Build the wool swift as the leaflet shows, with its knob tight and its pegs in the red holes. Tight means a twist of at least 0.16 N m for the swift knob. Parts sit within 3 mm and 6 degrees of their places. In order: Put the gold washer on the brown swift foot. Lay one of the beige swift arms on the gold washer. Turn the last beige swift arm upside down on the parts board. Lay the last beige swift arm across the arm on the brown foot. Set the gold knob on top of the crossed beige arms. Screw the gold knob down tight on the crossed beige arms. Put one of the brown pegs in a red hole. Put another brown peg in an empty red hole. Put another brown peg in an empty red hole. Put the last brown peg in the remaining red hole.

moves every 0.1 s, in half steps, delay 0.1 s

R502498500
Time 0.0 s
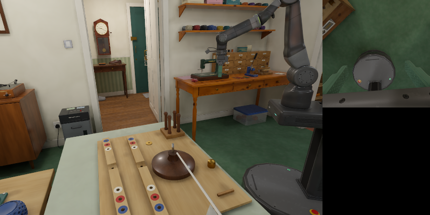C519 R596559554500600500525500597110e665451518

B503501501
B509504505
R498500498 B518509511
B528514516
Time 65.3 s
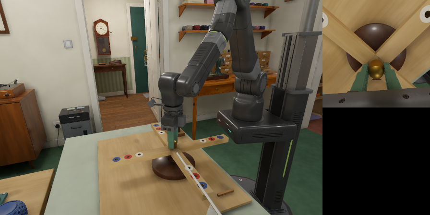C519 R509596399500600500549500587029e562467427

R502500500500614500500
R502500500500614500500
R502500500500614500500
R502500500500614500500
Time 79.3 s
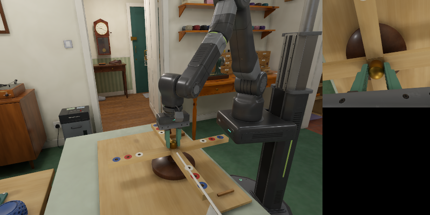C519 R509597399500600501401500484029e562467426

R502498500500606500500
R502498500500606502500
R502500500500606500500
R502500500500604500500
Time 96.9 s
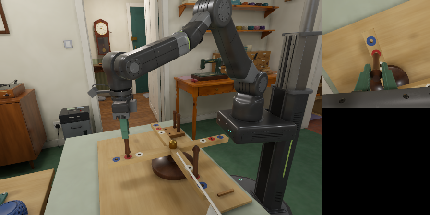C519 R468579385500600500492500600020e545482422

hold
R502502502
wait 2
R502498502500500500515
hold
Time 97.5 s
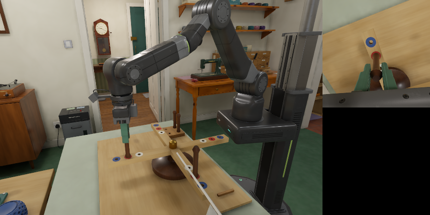C519 R468582385500600500492500600020e544483422

hold
hold
hold
hold
R504480503
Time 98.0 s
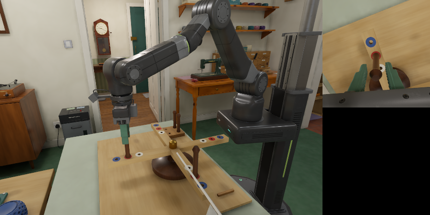C519 R468582385500600500492500600035e544483422

R505450505
R518432524
R538436557
R553454580
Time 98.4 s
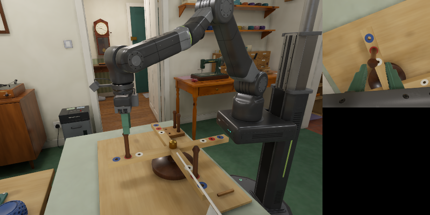C519 R471572388500600500492500600035e547479424

R559474592
R563490594
R564496597
R564498597
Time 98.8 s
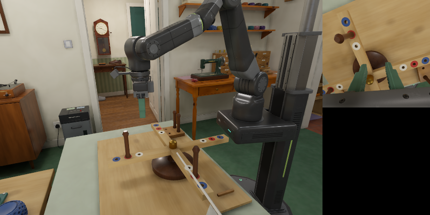C519 R483567408500600500492500600035e557465436

R565498595
R563498594
R562498596
R565498595
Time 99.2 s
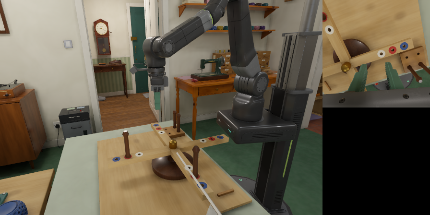C519 R496567428500600499492501600035e568456448

R565498595502502500500
R565502595
R563508594
R558524587
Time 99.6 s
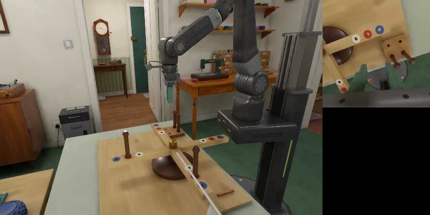C519 R509568448500600500493500600035e579451458

R552546578
R538566557
R521576529
R506560509
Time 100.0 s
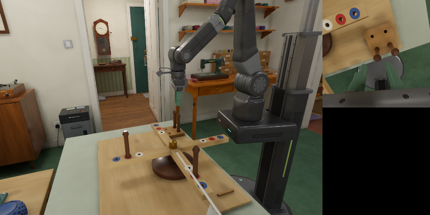C519 R519579462500600500493500600035e581450462

R502528502
hold
hold
hold
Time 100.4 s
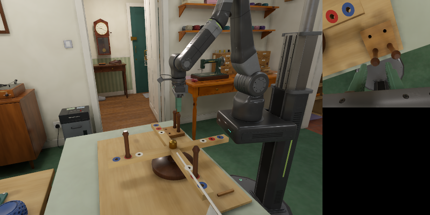C519 R519584463500600500493500600035e575452461

hold
R500500498
hold
R500500498
R500500500
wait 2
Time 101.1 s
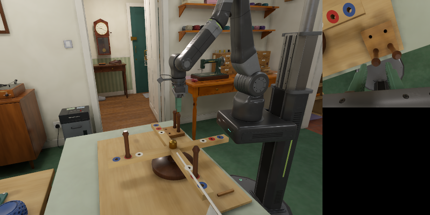C519 R519585462500600500493500600035e574452461

R502530500
R504558499
R502564498
R502550500
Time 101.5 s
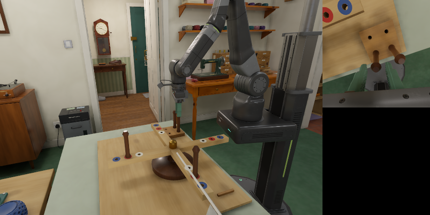C519 R519593462500600500493500600035e569454459

R502530500
hold
hold
R502498500498500500465
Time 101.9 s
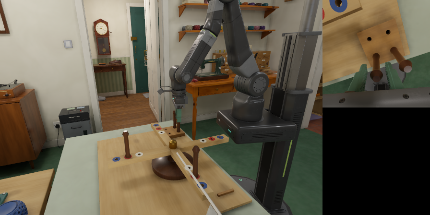C519 R519598462500600500493500600035e562457457

hold
hold
hold
R502496500
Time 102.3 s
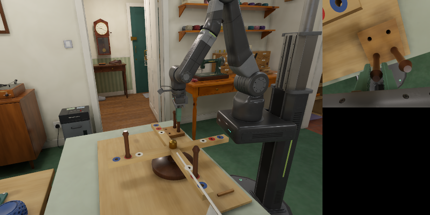C519 R519598462500600500493500600020e562457457

R502478500
R502458498
R512440480
R524432460
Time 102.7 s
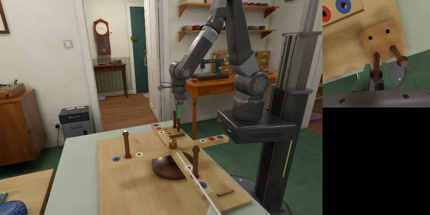C519 R519592461500600500493500600020e566455458

R539442438
R548458422500500500500
R552472413
R553478411
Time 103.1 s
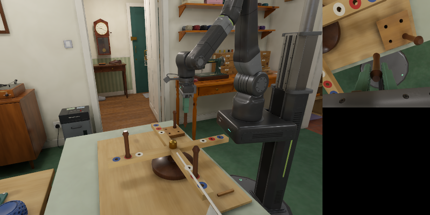C519 R528581447499600500493500600020e582450458

R553482411
R553482411
R553482411
R552482413
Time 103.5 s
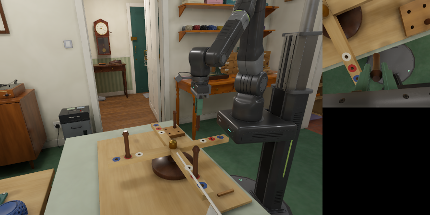C519 R539577428500600501493499600020e592448456

R547484420
R539488437
R522494464
R507498487
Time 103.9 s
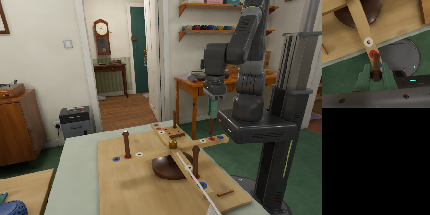C519 R548574413500600500493500600020e597448454

hold
hold
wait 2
R502520498
R503538496
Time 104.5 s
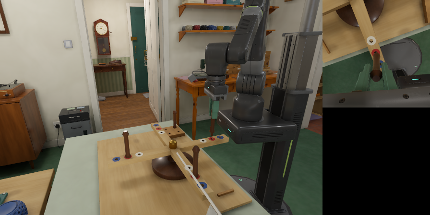C519 R548574413500600500493500600020e597448453

R500538498
R500526500
R502514502
hold
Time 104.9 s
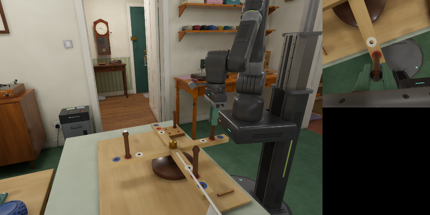C519 R549581412500600500493500600020e593449448

hold
hold
R500500502500500500515
hold
hold
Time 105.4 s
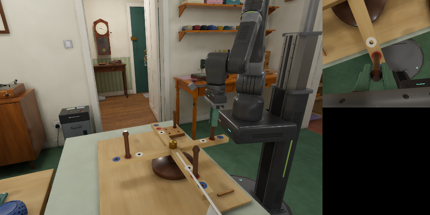C519 R549582412500600500493500600020e593450447

hold
hold
hold
R500482502
R497450505
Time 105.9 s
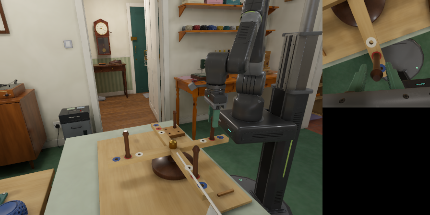C519 R549582412500600500493500600035e593450447

R486432528
R470438559
R456456585
R450476598
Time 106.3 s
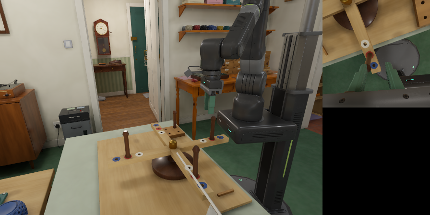C519 R544569420500600499493501600035e598447458

R447492601
R445500603
R445500603
R445500603
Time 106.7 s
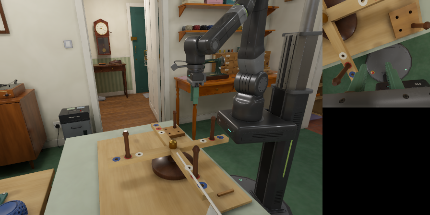C519 R533567441500600499493501600035e598446463

R445504603
R445510603
R448526596
R454550587
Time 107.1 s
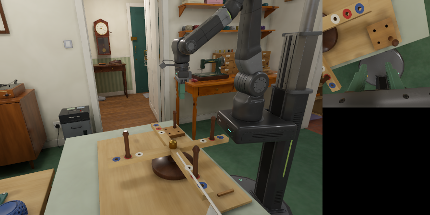C519 R521568463500600499493501600035e591447465

R467568565
R483578533
R496564511
R500532502
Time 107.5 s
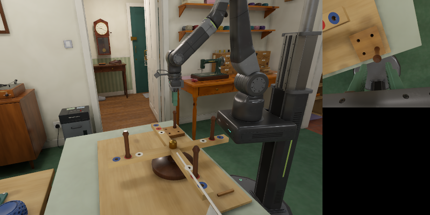C519 R515580473500600499493501600035e575451466

R502508500
hold
hold
hold
R500528500
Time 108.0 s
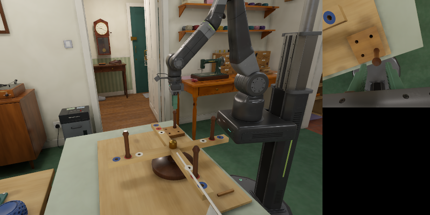C519 R515585474500600500493500600035e571453465

R502556502
R502566502
R500552502
R502530500
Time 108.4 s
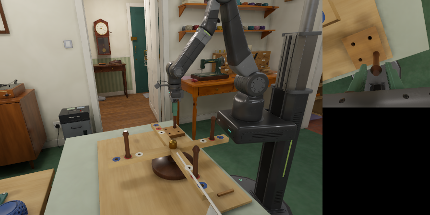C519 R515596474500600500493500600035e562456464

hold
hold
R502498500502498500465
hold
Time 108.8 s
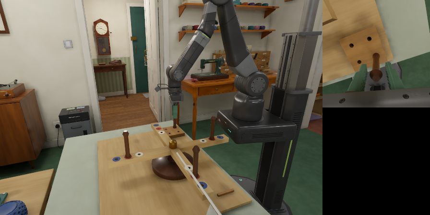C519 R515598474500600500493500600035e559458464

R500498500500500500500
R500498500
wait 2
R502496500
R502480500
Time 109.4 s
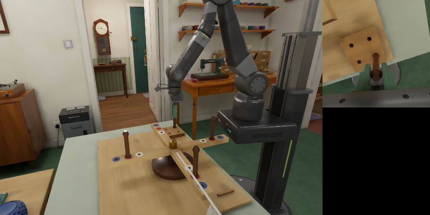C519 R515598474500600500492500600020e559458463

R500458498
R496434491
R490422480
R476428456
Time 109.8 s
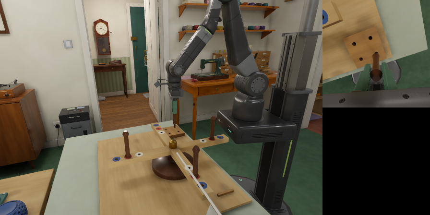C519 R515592474500600500492500600020e566455464

R464444436
R455462421
R450476416
R448484414
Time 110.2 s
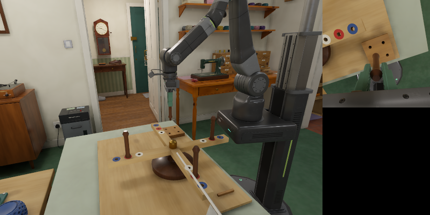C519 R508577461500600501492499600020e572453461

R450488414
R456488424
R465490440
R482494466
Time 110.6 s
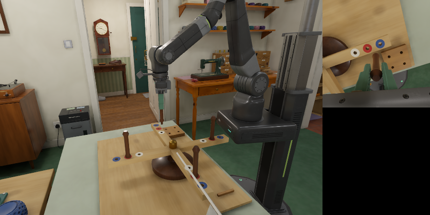C519 R497575443500600501492499600020e567456453

R496498489
hold
hold
hold
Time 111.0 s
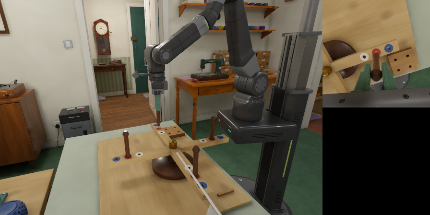C519 R494574439500600500492500600020e565457451

hold
R502498502
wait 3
R502518502
R502536502
R502538502
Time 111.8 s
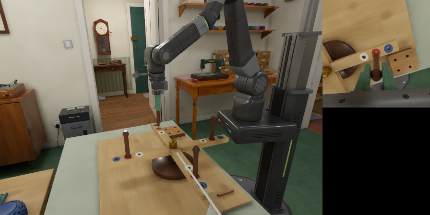C519 R494575439500600500492500600020e564457451

R502526502
R504512503
R502504500
R502498500
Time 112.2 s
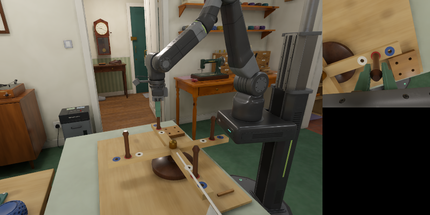C519 R494581439500600500492500600020e561459450

hold
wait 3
R502500500500500500516
hold
hold
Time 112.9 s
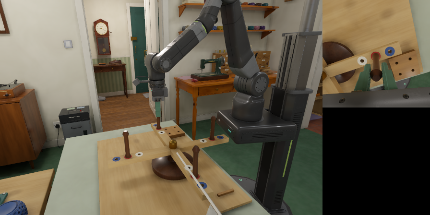C519 R494582439500600500492500600020e561459450

R502498502
hold
hold
R502486500
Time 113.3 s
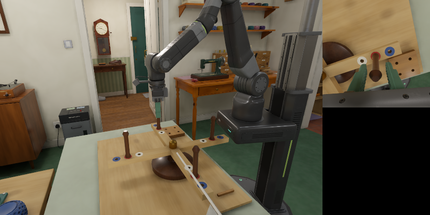C519 R494582439500600500492500600036e561459450

R502462500
R504440501500500500524
R507424504
R519420508
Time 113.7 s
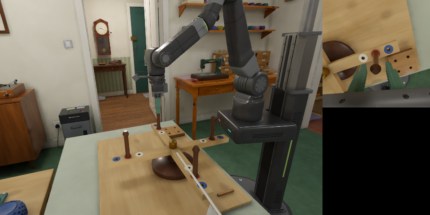C519 R494575439500600500492500600036e565457451

R534422513
R542432515
R540444514
R529464510
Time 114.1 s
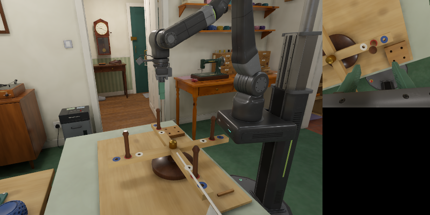C519 R500559441500600500492500600060e577451457

R513484505
R504496501500500500500
hold
hold
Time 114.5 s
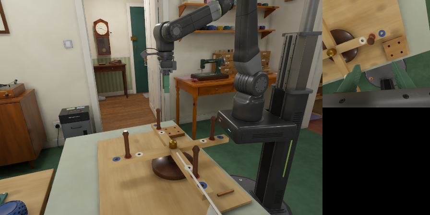C519 R504554442500600500492500600060e582450459

hold
hold
hold
hold
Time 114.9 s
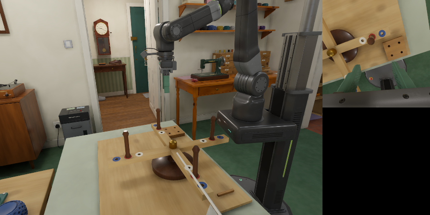C519 R504554442500600500492500600060e583450459

hold
hold
hold
hold
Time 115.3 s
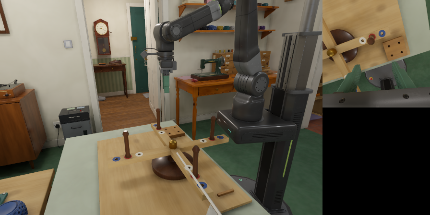C519 R504554442500600500492500600060e583450459

done
